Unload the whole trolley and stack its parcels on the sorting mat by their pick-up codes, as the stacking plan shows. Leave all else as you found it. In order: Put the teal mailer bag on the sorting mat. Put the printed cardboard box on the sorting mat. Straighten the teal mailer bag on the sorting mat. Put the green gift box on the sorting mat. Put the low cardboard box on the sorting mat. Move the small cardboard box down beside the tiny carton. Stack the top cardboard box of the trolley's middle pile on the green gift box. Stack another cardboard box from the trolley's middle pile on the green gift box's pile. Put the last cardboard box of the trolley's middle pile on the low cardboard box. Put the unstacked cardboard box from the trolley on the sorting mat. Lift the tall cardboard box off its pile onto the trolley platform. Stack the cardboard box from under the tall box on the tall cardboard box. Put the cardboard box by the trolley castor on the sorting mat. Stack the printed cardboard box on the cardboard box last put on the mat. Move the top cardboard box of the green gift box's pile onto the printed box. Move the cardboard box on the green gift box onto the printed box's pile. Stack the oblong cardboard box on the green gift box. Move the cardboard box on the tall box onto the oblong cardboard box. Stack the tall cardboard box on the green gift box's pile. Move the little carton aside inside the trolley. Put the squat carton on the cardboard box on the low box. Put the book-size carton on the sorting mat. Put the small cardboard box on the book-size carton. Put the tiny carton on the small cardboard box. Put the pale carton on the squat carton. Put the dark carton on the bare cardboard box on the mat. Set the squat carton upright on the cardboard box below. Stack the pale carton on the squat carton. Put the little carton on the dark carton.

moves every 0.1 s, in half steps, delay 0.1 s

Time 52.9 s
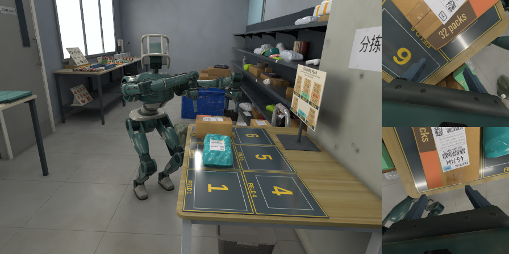C520 R510611638517598489500489401093e434573613 L566611652484599495448496585092e561581726

R531504564508492475500 L516500545489524523500
R533504565508492475500 L516500545489524523500
R530502566509492476500 L518500546491524524500
R530502566509492476500 L518500546491524524500
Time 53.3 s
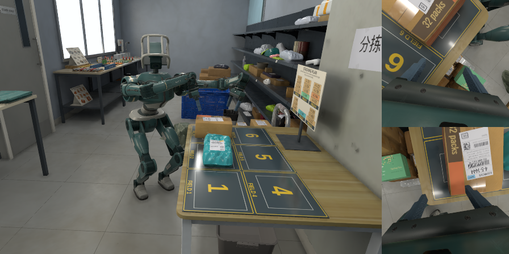C520 R517611652535593496504494400093e436576615 L570611662465593491466496594092e562584733

R530502566508492475500 L516500545489524523500
R529502560507492477500 L514500545490522520500e500496518
R524502552508494479500 L513498537491520518500e500484513
R518500537505496485500 L511498528494514513500e501482507
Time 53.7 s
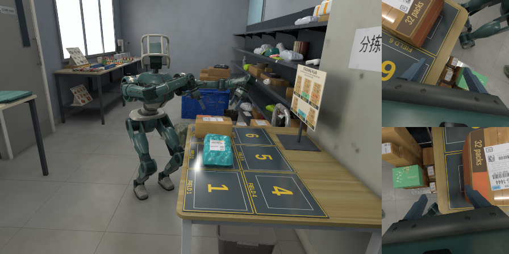C520 R524612666551586503509499400093e439580616 L573611672449585492483499599092e562584737

R512500526503496490500 L508500520497510510500e499484502
R506500512 L504500511
R501500503501500498500
hold
